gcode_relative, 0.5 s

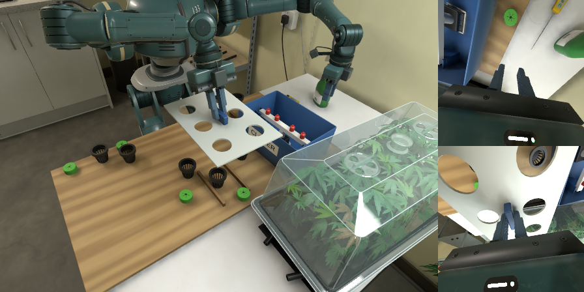R 521 -94 261, 34 2 -94, -3 100 1, 13. L 517 359 164, -2 1 -100, -28 96 2, 28. Base. Camera 1003 -400 681, -61 39 -68, 53 85 1

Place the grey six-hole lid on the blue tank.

T1 G91 G1 X10.5 Y97.4 Z64.6 A-0.2 B0.0 C1.3 S0.0
